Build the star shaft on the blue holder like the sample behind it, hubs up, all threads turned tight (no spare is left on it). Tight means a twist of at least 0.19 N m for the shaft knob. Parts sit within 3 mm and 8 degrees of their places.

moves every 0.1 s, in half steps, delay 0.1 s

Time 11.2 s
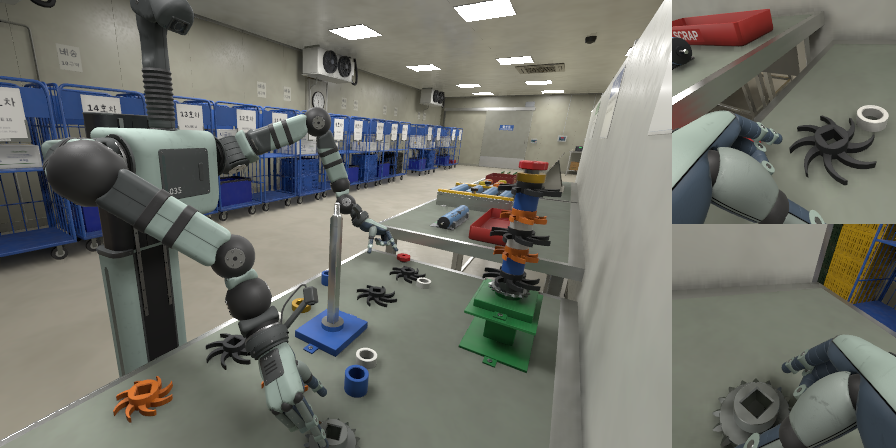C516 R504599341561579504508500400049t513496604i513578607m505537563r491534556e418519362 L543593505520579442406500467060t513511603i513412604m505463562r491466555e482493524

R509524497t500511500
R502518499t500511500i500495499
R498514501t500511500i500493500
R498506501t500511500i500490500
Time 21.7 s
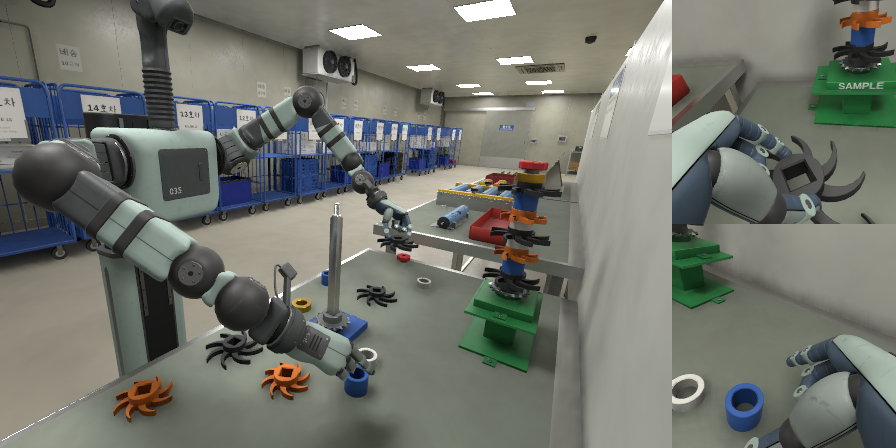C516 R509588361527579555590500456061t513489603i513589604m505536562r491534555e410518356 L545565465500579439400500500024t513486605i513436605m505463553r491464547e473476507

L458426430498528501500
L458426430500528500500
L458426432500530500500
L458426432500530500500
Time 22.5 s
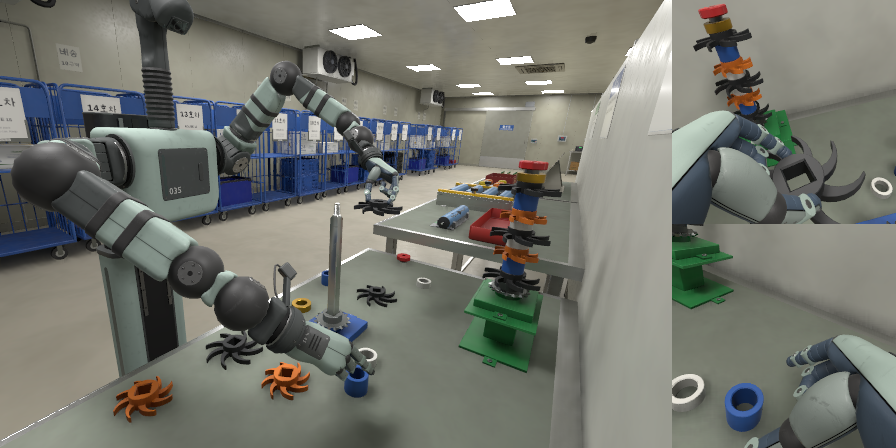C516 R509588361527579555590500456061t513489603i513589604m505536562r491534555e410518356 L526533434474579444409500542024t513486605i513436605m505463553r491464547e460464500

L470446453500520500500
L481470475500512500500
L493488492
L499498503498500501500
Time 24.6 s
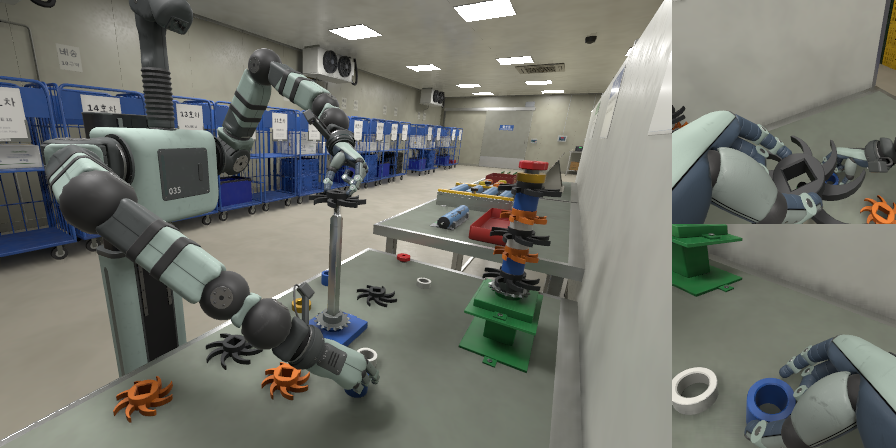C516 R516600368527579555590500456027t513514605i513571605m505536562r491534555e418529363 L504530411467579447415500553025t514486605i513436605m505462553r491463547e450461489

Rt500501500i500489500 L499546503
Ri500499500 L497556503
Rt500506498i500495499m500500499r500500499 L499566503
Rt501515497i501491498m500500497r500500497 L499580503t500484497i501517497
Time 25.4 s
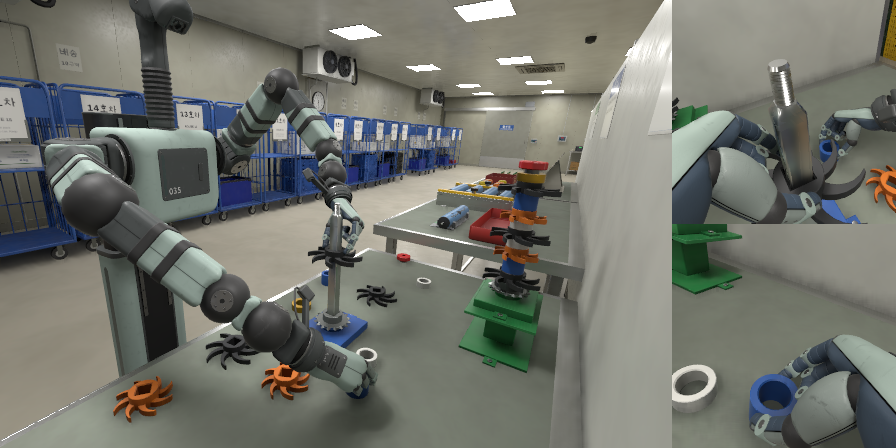C516 R516601367527579555590500456021t513518604i512566605m505536558r491534552e418529363 L505564411467578447415500553024t513486605i513435606m505462553r491463547e464476480

Ri502484497m500500497r500500498 L497600505
Rr500500498 L499600504
L499594504
Rt501516496m500500498r500501498 L499568504
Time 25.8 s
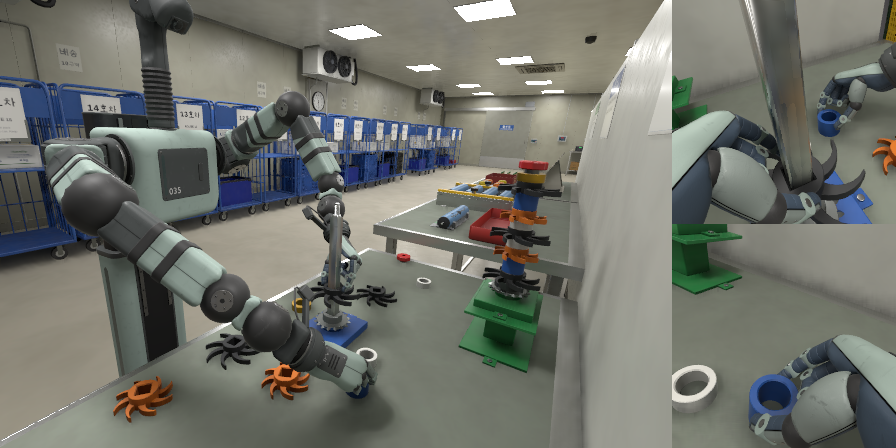C516 R516601367527579555590500456021t513518605i513565605m505536555r491534550e418529363 L505585411467578447415500553024t513486605i513435606m505462553r491463547e472491476

L497540505
L497516505
Rm500501499r500501498
hold
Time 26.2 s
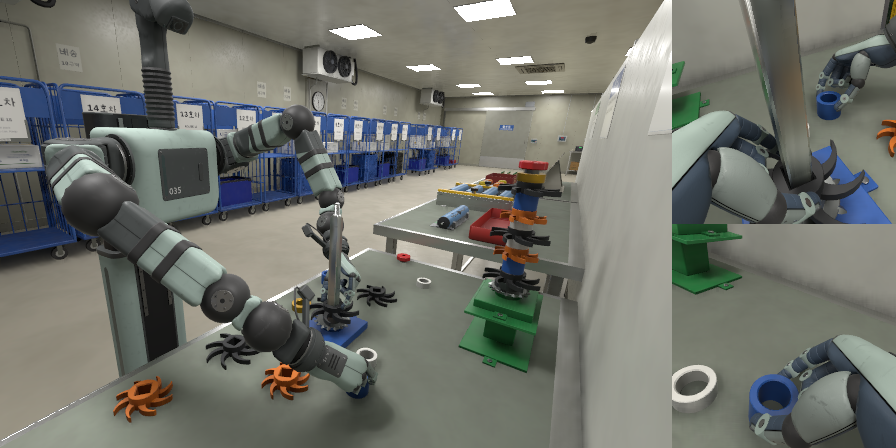C516 R516601367527579555590500456021t513518604i513565605m505537553r491536548e418529363 L504590411468578447415500553024t513485604i513435606m505462553r491463547e473495475

hold
R497466505 L500498506t501493499i501509499
R496432508 L503498508t500499500i500500501
R495406516 L503498509t500501500i500499500
R490398527 L504496513
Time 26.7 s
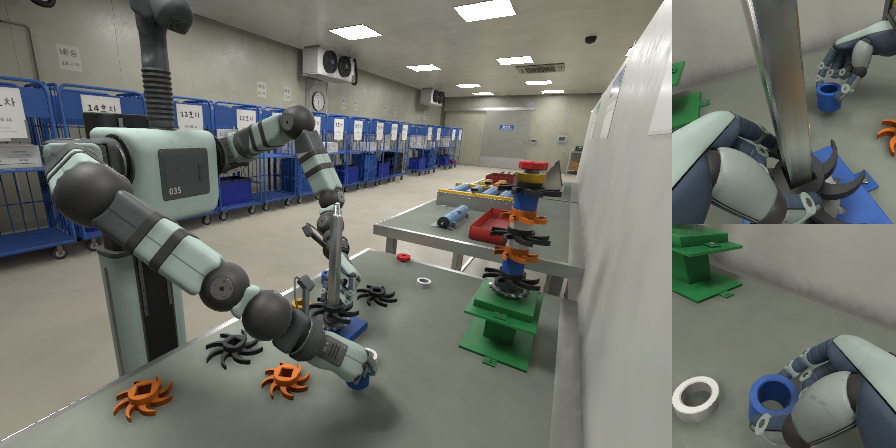C516 R516592368527579555590500456021t512518604i513565605m505537553r491536547e416519360 L505590411467578447415500553026t514486605i513433606m505462553r491463547e474496476

R490396535 L513492525t499501500i499500499
R489398537e479440494 L521486539i500499500
R488396540e478444497 L518478553t500506500i500495500m500501502r500501502
R486396540e480440504 L503472560t499509500i500493500m500501505r500502505
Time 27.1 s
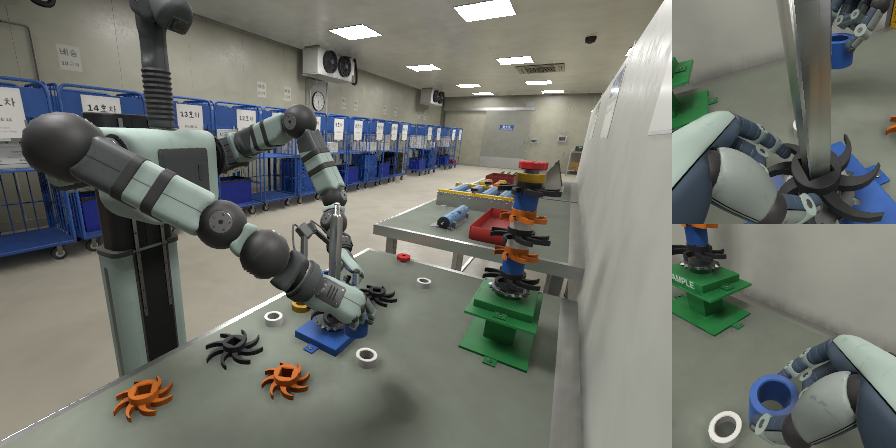C516 R514570375527579555590500456021t512518604i513565605m505537553r491536547e410504358 L508589418468579448415500553027t513487605i513432606m505462553r491463547e475493480

R486396540 L469470546500496500500t500511500i500491500m500502506r500502506
R487400538 L436472523500494500500t500511500i500490500m500501506r500501505
R487400536 L418482508500496500500t500511500i500489500m500500505r500501504
R487402536500498500500 L417494502500496500500t500511499i500490498
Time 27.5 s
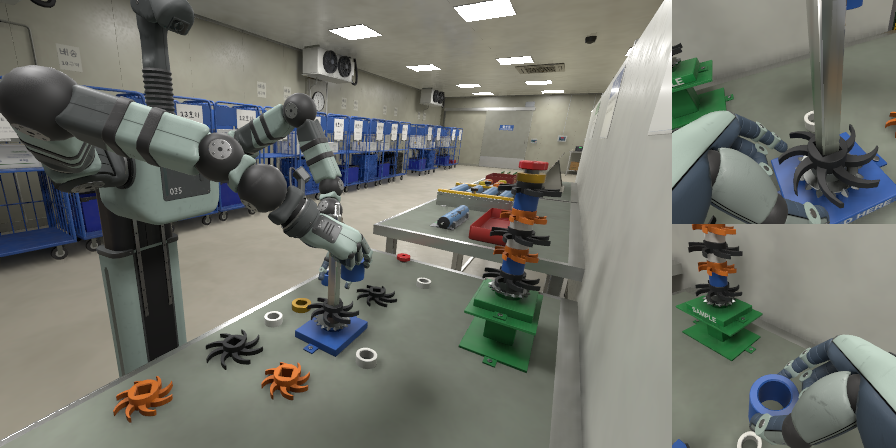C516 R511548383527579555590500456021t512518604i513565605m505537553r491536547e406491361 L500583425469579446413500550044t513499605i512421606m505464559r491466553e471484482

R489400542 L417510502500494500500t500509498i500492498e477490470
R488408546 L422520505500494500500m500500501
R481418563 L422530505500494500500
R475440576 L425534504500494500500
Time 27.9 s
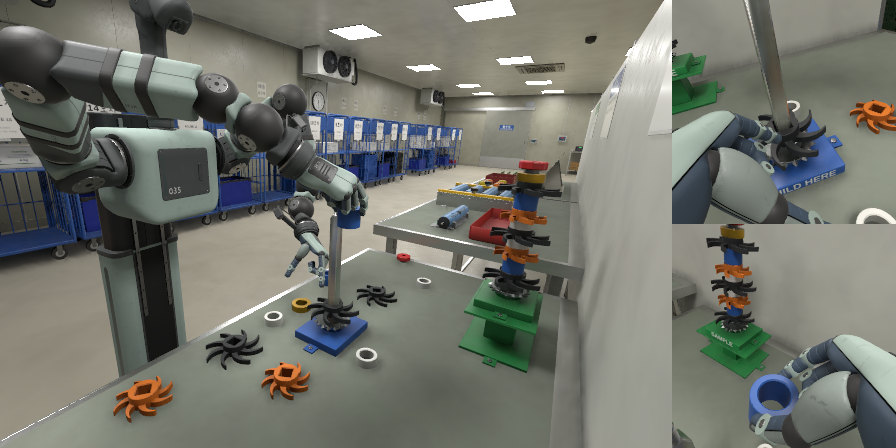C516 R508527393527579556590500456021t512518604i513565605m505537553r491536547e402480366 L482586426472579445411500546060t513509603i512411604m505464562r492466555e467484476

R476466580 L438532504t500501500
R478490568 L453526503500498500500e509526489
R487500542 L473516503500498500500
hold
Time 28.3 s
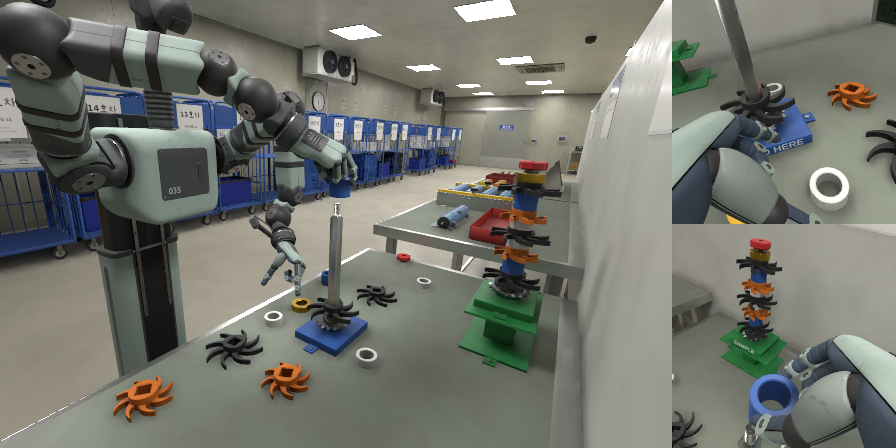C516 R503522408527579556590501456021t512518604i513565605m505537553r491536547e401475370 L470592426473579444410500544061t513511603i512411604m505464562r492466555e468489472

R499498503499500498500
hold
hold
R495506504
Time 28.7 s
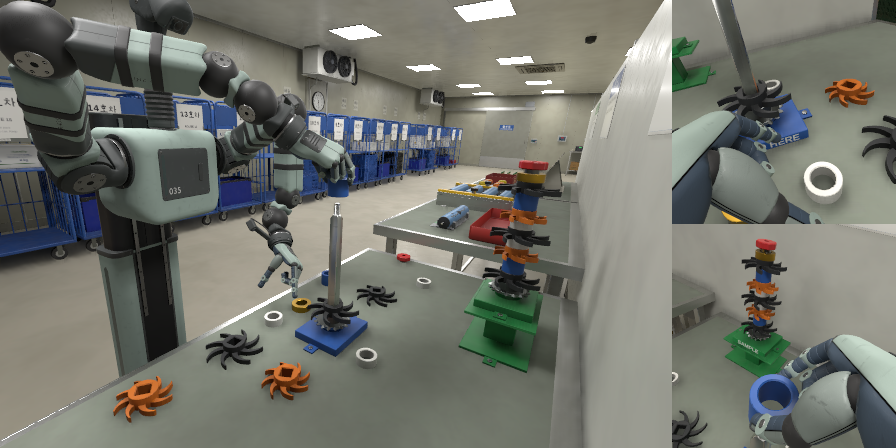C516 R503522408527579555590500456021t512518604i513565605m505537553r491536547e401475370 L470593426473579444410500543061t513511603i512411604m505464562r492466555e468489472

R496516506 L499498503
R496530506
R497540503
R498544501
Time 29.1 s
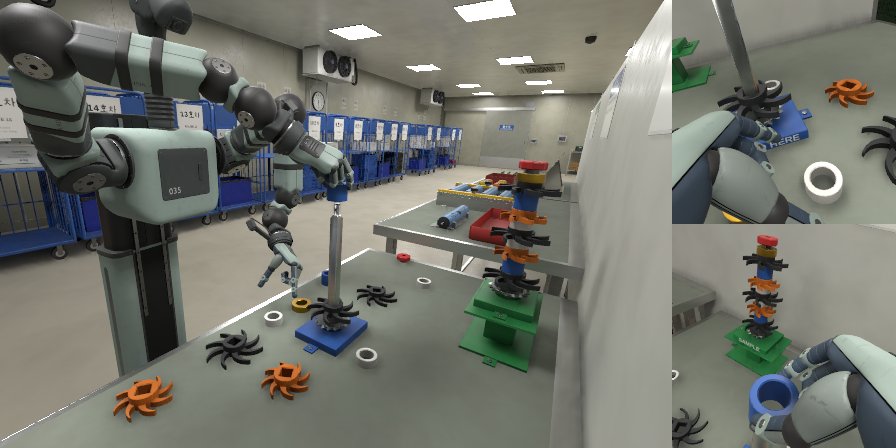C516 R503527409527579555590500456021t512518604i513565605m505537553r491536547e402477368 L470593426473579444410500544061t513511603i512411604m505464562r492466555e468489472

R498546501
R496554501e516532486
R497564503
R499574503
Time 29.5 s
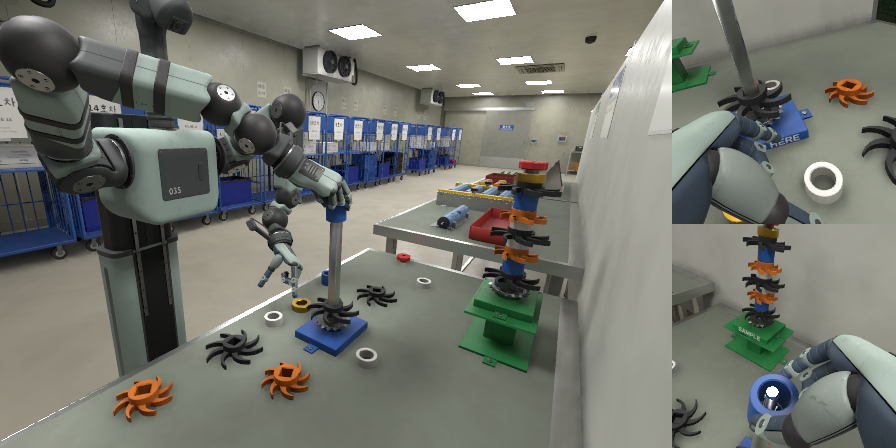C516 R503538409527579555590500456021t512518604i513566605m505537553r491536547e405483366 L470593426473579444410500543061t513511603i512411604m505464562r492466555e468489473

R496584501
R496586501
R496586501
R496586501
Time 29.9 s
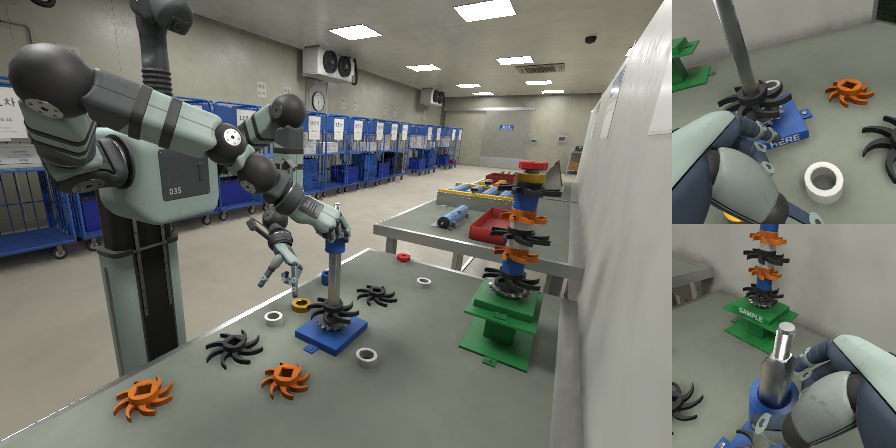C516 R503556409527579555590500456021t513518604i513566605m505537553r491536547e410491364 L470593426473579444410500543061t513511603i512411604m505464562r492466555e468489473

R496588501
R496588501
R496582501
R496560501
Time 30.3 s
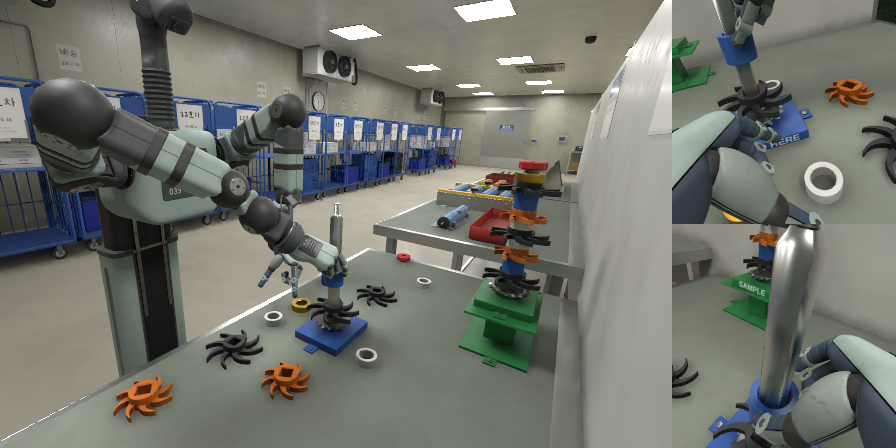C516 R503575409527579555590500457021t513519604i513566605m505537553r491536547e415502363 L470593426473579444410500543061t513511603i512411604m505464562r492466555e468489473

R496536499
R496516501t502514497
Re501512497
hold
